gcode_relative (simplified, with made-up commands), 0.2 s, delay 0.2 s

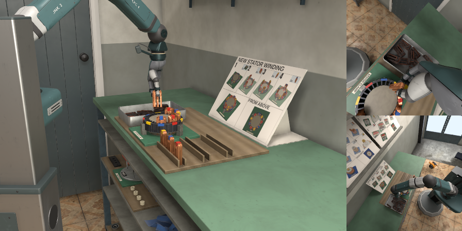R 440 -369 147, -57 -19 -80, 75 26 -60, 7, tips 15 35 124, 24 56 125, 6 58 125. Base. Camera -870 -470 462, 96 3 -29, 3 -100 -1

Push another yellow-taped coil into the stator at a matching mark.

G91 G1 X0.9 Y-0.1 Z-6.3 A0.0 B0.0 C-0.5 S0.0
